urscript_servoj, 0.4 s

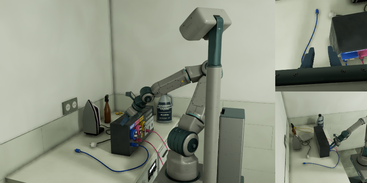R joints 122 41 111 140 110 -29 40, 430 -162 241, 64 -4 -77, -7 -100 -1, 33. Torso joints 586. Base. Camera -157 1057 698, 37 -91 -20, -93 -38 -2
servoj([2.1242, 0.7078, 1.9303, 2.4413, 1.9276, -0.5034, 0.7046])
rq_move(178)
set_torso([0.586])
set_base([0.000, 0.000, 0.0000])

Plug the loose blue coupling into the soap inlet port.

servoj([1.6539, 0.5278, 1.5775, 2.2855, 1.8290, -0.3649, 0.8945])
set_base([0.000, 0.000, -0.0006])
